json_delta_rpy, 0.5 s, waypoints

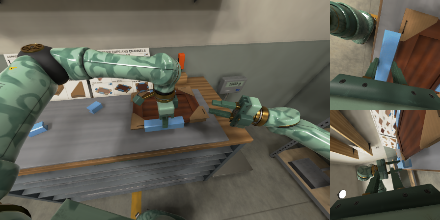R 479 -97 217, 9 100 0, -1 0 -100, 30. L 434 78 149, -1 1 -100, 94 35 -1, 36. Base. Head 12 45. Camera 159 16 494, 69 15 -71, 21 -98 0

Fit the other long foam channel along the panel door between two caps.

{"right": {"position": {"x": -0.1, "y": 0.9, "z": 0.4}}, "left": {"position": {"x": 8.8, "y": -31.5, "z": -0.5}, "rotation": {"roll": -0.5, "pitch": -0.4, "yaw": 0.0}, "grip": 0.32}, "base": {"forward": -0.2, "left": 0.2, "turn_left": 0.0}, "head": {"pan": -0.9, "tilt": 0.1}}
